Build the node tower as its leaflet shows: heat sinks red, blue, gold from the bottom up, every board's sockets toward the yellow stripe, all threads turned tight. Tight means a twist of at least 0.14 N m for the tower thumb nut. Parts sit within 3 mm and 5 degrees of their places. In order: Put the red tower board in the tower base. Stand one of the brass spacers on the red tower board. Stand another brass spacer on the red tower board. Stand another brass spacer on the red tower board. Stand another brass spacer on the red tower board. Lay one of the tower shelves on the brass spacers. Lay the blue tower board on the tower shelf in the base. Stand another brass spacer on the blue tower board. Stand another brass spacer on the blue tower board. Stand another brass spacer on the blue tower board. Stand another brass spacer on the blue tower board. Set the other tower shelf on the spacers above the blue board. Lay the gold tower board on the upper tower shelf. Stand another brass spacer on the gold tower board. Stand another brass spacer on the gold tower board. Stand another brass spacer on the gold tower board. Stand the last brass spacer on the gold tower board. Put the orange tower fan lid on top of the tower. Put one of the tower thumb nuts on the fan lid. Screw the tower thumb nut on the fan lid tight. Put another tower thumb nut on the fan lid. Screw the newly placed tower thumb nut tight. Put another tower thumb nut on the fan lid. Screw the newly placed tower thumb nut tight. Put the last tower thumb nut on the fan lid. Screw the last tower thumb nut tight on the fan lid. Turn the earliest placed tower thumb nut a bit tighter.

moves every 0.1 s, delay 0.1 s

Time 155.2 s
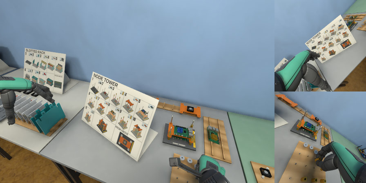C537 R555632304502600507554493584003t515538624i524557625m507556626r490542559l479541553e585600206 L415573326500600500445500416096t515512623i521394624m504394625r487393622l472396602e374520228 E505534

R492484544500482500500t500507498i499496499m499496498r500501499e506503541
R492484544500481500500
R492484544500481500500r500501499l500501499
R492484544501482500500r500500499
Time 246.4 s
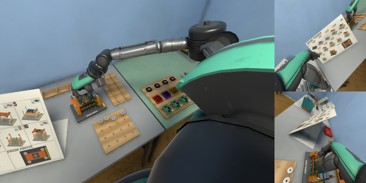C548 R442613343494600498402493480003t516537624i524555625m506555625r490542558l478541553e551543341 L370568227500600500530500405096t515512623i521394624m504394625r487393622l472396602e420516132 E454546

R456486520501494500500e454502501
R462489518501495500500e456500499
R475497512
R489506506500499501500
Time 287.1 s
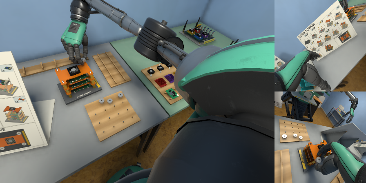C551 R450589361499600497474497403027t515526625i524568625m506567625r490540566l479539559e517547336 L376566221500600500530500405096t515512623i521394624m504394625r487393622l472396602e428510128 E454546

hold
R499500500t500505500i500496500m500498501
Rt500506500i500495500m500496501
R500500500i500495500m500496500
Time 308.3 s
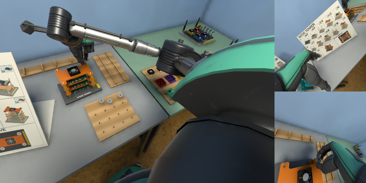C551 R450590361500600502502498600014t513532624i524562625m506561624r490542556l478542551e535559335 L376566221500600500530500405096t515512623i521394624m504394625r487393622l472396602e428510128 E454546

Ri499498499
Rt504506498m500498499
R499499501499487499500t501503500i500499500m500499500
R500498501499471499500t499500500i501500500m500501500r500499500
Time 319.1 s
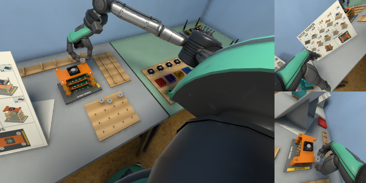C551 R451588362499600500402499479027t515526624i524568625m506567625r490541563l478540556e552552337 L376566221500600500530500404096t515512623i521394624m504394625r487393622l472396602e428510128 E454546

R499502500499447501500r500500502
R499502500500447500500e443488500
R499502499500452500500r500500502l500500501
R499502499500458500500l501500501
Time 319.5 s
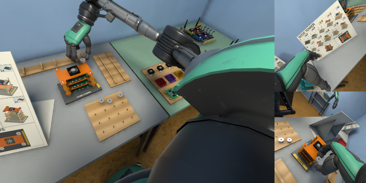C551 R450589362499600498444497417027t515526624i524568625m506568625r490541565l478540558e531551338 L376566221500600500530500405096t515512623i521394624m504394625r487393622l472396602e428510128 E454546

R500502499500473499500
R500500500501489499500
Rl500499501
hold
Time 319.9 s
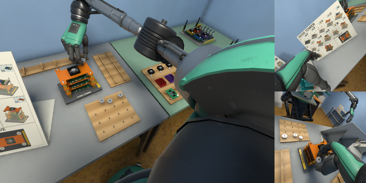C551 R450589362500600497474497404027t515526624i524568625m506568625r490541566l479540559e517546336 L376566221501600500530500404096t515512623i521394624m504394625r487393622l472396602e428510128 E454546

R501499500500500500500t500501500
Rt500505500i500497500m501496500
R500500500
R500500500500501500500t500504500i500497500m500496500
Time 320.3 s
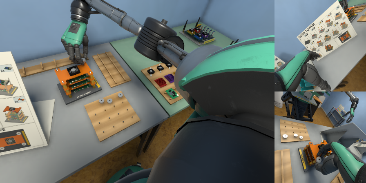C551 R450589362500600497474497404023t515528624i524566625m506566625r490541566l478539560e517546336 L376566221500600500530500404096t515512623i521394624m504394625r487393622l472396602e428510128 E454546

R500500500500502500500t500503500i500497500m500497500
R501500501500513500500i500497500
R501500501500528500500i500501500m500499500
R502500500501541500500t500505498i499500499m500498499r500500498l501501498e551515507
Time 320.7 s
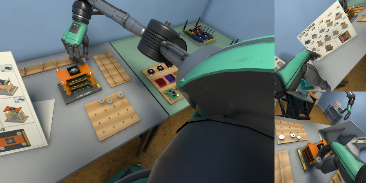C551 R450589362499600498461498408017t515531624i524564625m506563625r490541566l478539560e519547337 L376566221501600500530500404096t515512623i521394624m504394625r487393622l472396602e428510128 E454546

R502499500501549500500t501508497i499497499m500497498r500500497
R502498500500552500500t501508497i499496499m500496498l501501497
R501498500500553500500t502507498i500495499r500500497
R500498499500552501500m499495498r500500497l500500498e545494497
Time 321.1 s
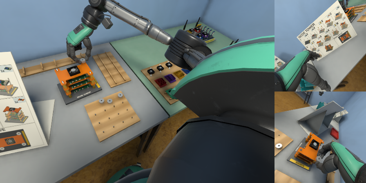C551 R451590362500600499411499455015t515534623i523564625m507563625r490541563l479540557e541553338 L376566221501600500530500404096t515512623i521394624m504394625r487393622l472396602e428510128 E454546

R500498499501551501500r500500497l500500498
R500499499501550501500t501507498r500500497l500500498
R500499499500550501500t501508498m500496499l500501498e510502497
R499499499500551501500r500501497l500501498
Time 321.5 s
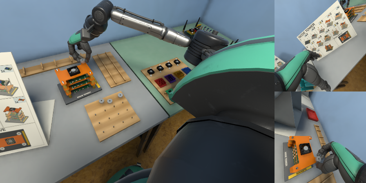C551 R451590361499600500404499528014t515533623i524564625m506561624r490541560l479540554e556551337 L376566221500600500530500405096t515512623i521394624m504394625r487393622l472396602e428510128 E454546

R499499500500553500500
R498499500501553500500i499495499r500501498l500501498
R498499500501553500500
R498499500500550500500
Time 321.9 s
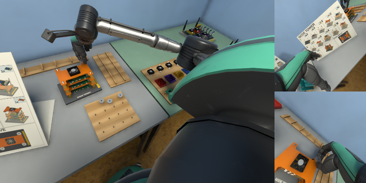C551 R450590361499600501449499586014t514532624i524562625m506561624r490542557l478541552e550555337 L376566221500600500530500404096t515512623i521394624m504394625r487393622l472396602e427510128 E454546

R498500500500545499500t503511497i499497499r499501499
R499500500500531499500e468504498
R499499500500514499500
R500499500500504499500t504510497m500498499r500501499
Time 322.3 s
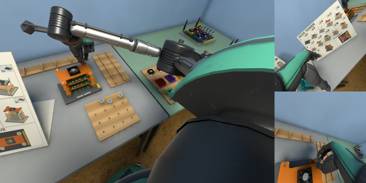C551 R450590361499600502501498600014t513532624i523562625m506561624r490542556l478542551e535559336 L376566221500600500530500404096t515512623i521394624m504394625r487393622l472396602e428510128 E454546

hold
hold
R499499501500490499500t501504499i500499500m500499500
R499498501499474499500t499500500i500499500m500499500r500499500
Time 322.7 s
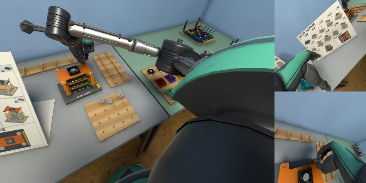C551 R450590361500600502501498600014t514532624i523562625m506561624r490543556l478542551e534559336 L376566221500600500530500404096t515512623i521394624m504394625r487393622l472396602e428510128 E454546

R500497502499460500500t500499500i500501500m500501500
R502496501499452500500t500499500i500502500m500502500
R502496500500448500500t500499500i500503500m500503500e541484501
R502497501500447500500t500497500i500504500m500504500
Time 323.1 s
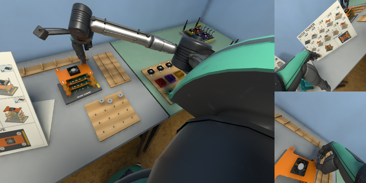C551 R450588361499600501445499583018t514530624i523564625m506563625r490542556l478542551e547556337 L376566221501600500530500404096t515512623i521394624m504394625r487393622l472396602e428510128 E454546

R501498501499448500500i500502500m500504500r500500502l500499501
R501499501499449500500t501497500r500497503l501498503
R500499502499449500500t501498500i500501500m500502500r500499506l501498505
R500500502499449500500r500499504l500500504
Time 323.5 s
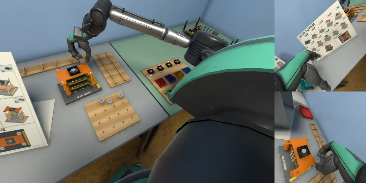C551 R451588361499600501403499523025t514527624i523566625m506567625r490540559l478540553e556551337 L376566221500600500530500404096t515512623i521394624m504394625r487393622l472396602e428510128 E454546

R500500501498449501500r500500503l500500503
R500501500498448501500r500500502
R499502500499447501500r500500502l500500502
R498503500500447501500r500500502
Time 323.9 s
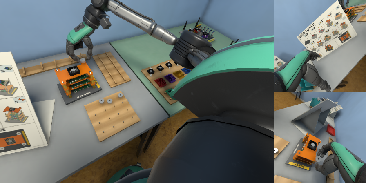C551 R451588362499600498413498450027t515526624i523567625m506568625r490540563l478540557e545553338 L376566221500600500530500404096t515512623i521394624m504394625r487393622l472396602e428510128 E454546

R499503500500450500500r500500502
R499502499500455499500r500500502l501500501
R500501499500466499500
R501501499500483499500
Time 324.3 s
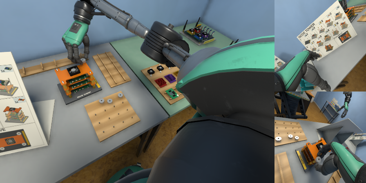C551 R450589362499600497465497406027t515526624i523567625m506568625r490540565l478540559e522549337 L376566221500600500530500404096t515512623i521394624m504394625r487393622l472396602e428510128 E454546

Rl500499501
R501500501501500500500
hold
hold
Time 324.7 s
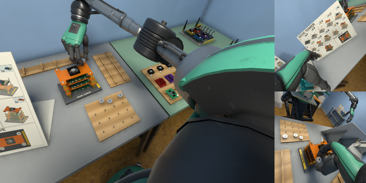C551 R450589362499600497474497404027t515526624i523567625m506568625r490540566l478539560e516547336 L376566221500600500530500405096t515512623i521394624m504394625r487393622l472396602e428510128 E454546

R499500500t500505500i500497500m500496500
R499501500
hold
R500501500500503500500t500504500i500497500m500496500
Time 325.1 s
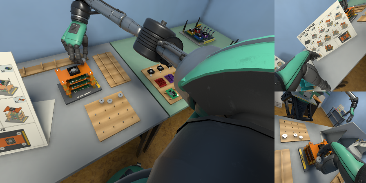C551 R450590362500600498473498404020t515530624i523565625m506564625r490540566l478539560e516547336 L376566221500600500530500404096t515512623i521394624m504394625r487393622l472396602e428510128 E454546

R501500500500516500500
R501499500500531500500i500497500m500500501e541512508
R502499500501543500500t501504499i499500500m500500499
R502499500501550500500t502511497i499496499m500496498r500500498l501501498
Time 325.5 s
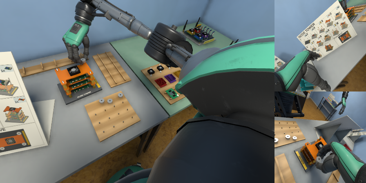C551 R450590362500600498445498416016t514532624i524564625m506563625r490540566l478539560e525550337 L376566221501600500530500404096t515512623i521394624m504394625r487393622l472396602e428510128 E454546

R501499500500552500500t502516495i499493498m500493497r500500497
R501499499500552501500t502514495l501500497
R500499499500552501500i499491498m500492498r500500497l501500497
R500499499500551501500t503512496i499492498m500493498r500500497e532491497
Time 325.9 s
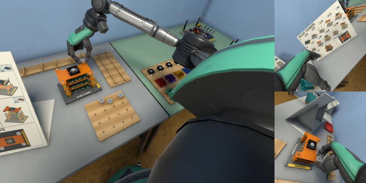C551 R451590361499600499403499477013t514535624i524564625m506562625r490540563l479539557e547553337 L376566221501600500530500404096t515512623i521394624m504394625r487393622l472396602e428510128 E454546

R499499499500550501500t503511497i499493498m500494498r500500497l500500498
R499499499501550501500t503510497i499495498m500495498r500500497l500500498
R499499499500551500500m499496498l500500498
R498499499500553500500t503509498i499496499m499497499r500501497l500501498
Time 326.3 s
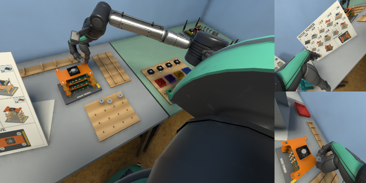C551 R450590361499600501412499548014t514533624i524562625m507561625r490540559l479540554e556551336 L376566221500600500530500405096t515512623i521394624m504394625r487393622l472396602e428510128 E454546

R498499500500554500500l500501498
R498499500501553500500m500497499
R498500500500549500500i499498499r499501499l500501499
R498500500500543499500t505509497m500499499l500501499e457507498
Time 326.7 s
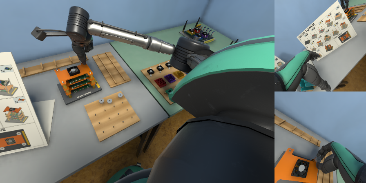C551 R450590361499600501470498595014t512532624i524561625m506561625r490541557l479541552e545556337 L376566221500600500530500404096t515512623i521394624m504394625r487393622l472396602e427510128 E454546

R499500500500528498500t505508498i500499500r500502499
hold
R500500501500503499500t505510498i500498500m500496499r500501500
Rt505511497i499498499
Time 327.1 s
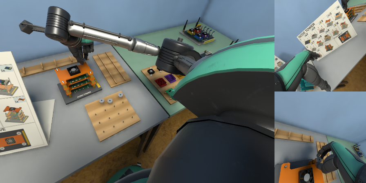C551 R450590361500600502502498600015t514532624i524561625m506562625r490543556l478542551e534558336 L376566221500600500530500404096t515512623i521394624m504394625r487393622l472396602e428510128 E454546

Rt504509498
R500500501499500499500t501504499i500499500m500499499
R501499501499499499500t500499500i501500500m500501500
R502497501499489499500t500499500i500501500m500502500
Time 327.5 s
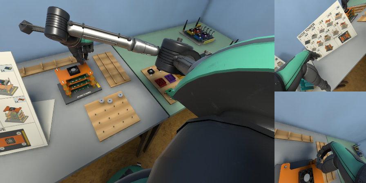C551 R450590361500600502502498600015t513532624i524561625m506562625r490543556l478542551e534558336 L376566221500600500530500405096t515512623i521394624m504394625r487393622l472396602e428510128 E454546

R501496501499476499500t500498500i500503500m500502500
R502496500499465500500t500498500i500503500m500503500
R502496500499458500500t500496499i500505500m500505500
R502497500500455500500t501496499i500505500r500498503l500500503
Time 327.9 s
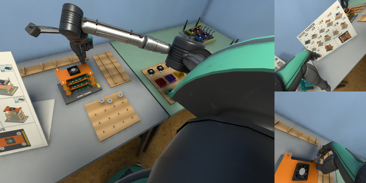C551 R450588361500600501464499593021t513529625i524564625m506565625r490543556l478542551e542556337 L376566221501600500530500404096t515512623i521394624m504394625r487393622l472396602e428510128 E454546

R501499500500454500500t501497500r500497504l500499503e532486500
R501501501499454500500r500499506l501498506
R501502502499455500500r500500504l500499503
R500503502499459501500t501500500r500500502l500500503
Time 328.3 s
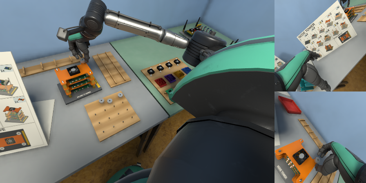C551 R450588361500600501414499551029t514525624i524568625m506568625r490540562l478540556e555551337 L376566221501600500530500404096t515512623i521394624m504394625r487393622l472396602e428510128 E454546

R500504501499464501500r500500502l500500502
R500502500499476501500r500500502
Rr500500502
R500500499500498500500r500500502l501499501
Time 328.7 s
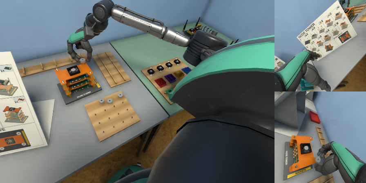C551 R450589361498600500401498510029t515525624i524569625m506568625r490540564l478540558e555551337 L376566221500600500530500404096t515512623i521394624m504394625r487393622l472396602e428510128 E454546

hold
Rt500501500m500499500
R500501500t500507500i500494500m500493500
R500502499t500508500i500492500
R500503499500501500500t500507499i499497500m500497499r500500499
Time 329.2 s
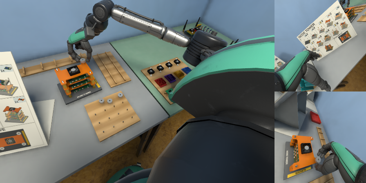C551 R450589361498600500400498509022t515529624i524566625m506565625r490540566l479539559e555551337 L376566221500600500530500404096t515512623i521394624m504394625r487393622l472396602e428510128 E454546

Rt502518494i499493498m500492497r500500497l500500498
R500502500t504529488i498487495m500487494
R500501500500501500500t504531486i498485494m500486493r500500497l501500497
R499501499500509500500i497484494m499486494r500500497
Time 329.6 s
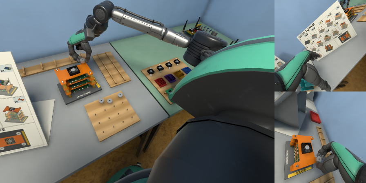C551 R450590361498600500401498510012t515534623i524562625m506560624r490540563l479539557e555551337 L376566221500600500530500404096t515512623i521394624m504394625r487393622l472396602e428510128 E454546

R499501499500520500500t504530486l501501498
R499501498500529500500i498485495m499487494r500500497l500500498
R499501499500534500500t507529487i499486495l500500498
R498501499500537500500t508527488i498487495m500487494r500501497l500500498
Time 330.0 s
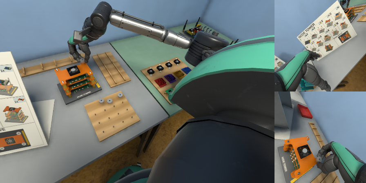C551 R450590361498600500409498541012t511534623i523561624m506561624r490540560l479539555e556551336 L376566221500600500530500404096t515512623i521394624m504394625r487393622l472396602e428510128 E454546

R498501499500538500500t509526489i498489496m499487494l500501498
R497501499500538500500t509524490m499488494r500501498l500501498e478507502
R497501499500537500500t509524491i498490497m500489495
R496501499500537500500r499501499l500501499
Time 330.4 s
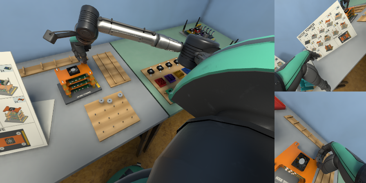C551 R450590360499600501443499582012t511534623i524560624m505561624r490541557l479540552e551554337 L376566221500600500530500404096t515512623i521394624m504394625r487393622l472396602e428510128 E454546

R496501499500537499500t510523491i498491497r499501499
R497501500500535499500l500501499
R497501500500531500500
R497501500501520500500t512523491i499492497r500501499
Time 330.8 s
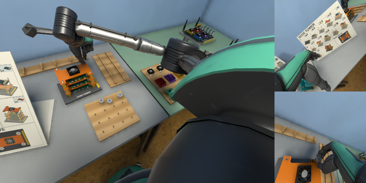C551 R449590361500600501490499600012t510534623i523560624m507561624r490542556l478542551e538558336 L376566221500600500530500404096t515512623i521394624m504394625r487393622l472396602e428510128 E454546

hold
hold
Rt512523491i498491497
R497501500t510520493i498492497m499490495
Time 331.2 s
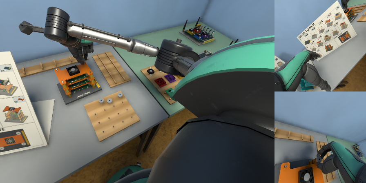C551 R449590361500600502502498600013t512534623i524561624m507561624r490543556l478542551e533559336 L376566221500600500530500404096t515512623i521394624m504394625r487393622l472396602e427510128 E454546

R498499500t504508498i499497499m500496498
R500498500499499500500t500499500i501500500m500501500
R500496500499487500500t500499500i500501500
R500493500500471500500t500498500i500501500m500501500e529489505
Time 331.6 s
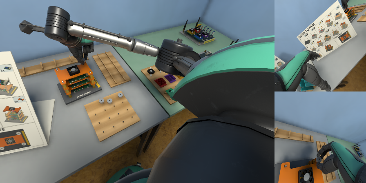C551 R450590360500600501499499600015t511532624i524562625m506563625r490543556l478542551e534559335 L376566221500600500530500404096t515512623i521394624m504394625r487393622l472396602e428510128 E454546

R501494500500458500500t501498500i500502500m500502500
R502496501500450500500t501496500i500505500m500504500r500500501
R502501501500451501500t502494500m500505500r500497503l500499501
R501504501500456501500t502495500r500498506l501498505
